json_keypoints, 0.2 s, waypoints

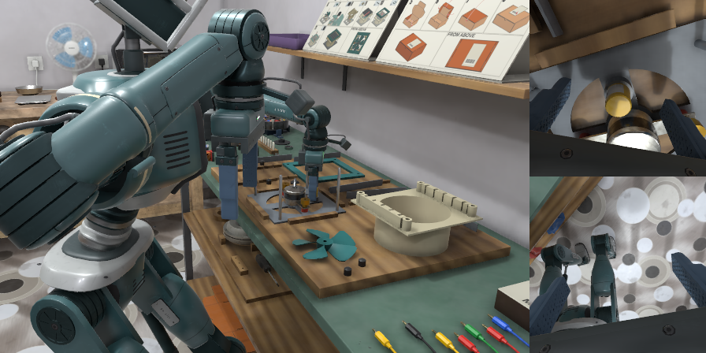R 300 -268 1099, 0 0 -100, 0 -100 0, 110. L 353 399 862, 0 0 -100, 3 -100 0, 96. Base. Camera 441 -858 1333, -17 93 -33, 98 18 1
{"right": {"points": [299.6, -268.2, 1219.3, 299.5, -203.1, 1099.3, 299.5, -333.1, 1099.3]}, "left": {"points": [352.5, 398.0, 981.8, 354.5, 340.5, 861.6, 351.0, 456.5, 862.1]}, "base": [0.0, 0.0, 0.000]}

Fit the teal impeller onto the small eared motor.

{"right": {"points": [299.5, -268.1, 1219.3, 299.5, -203.1, 1099.4, 299.5, -333.1, 1099.3]}, "left": {"points": [352.1, 397.8, 981.9, 354.1, 335.8, 861.6, 350.4, 460.9, 862.2]}, "base": [0.1, -0.1, 0.000]}
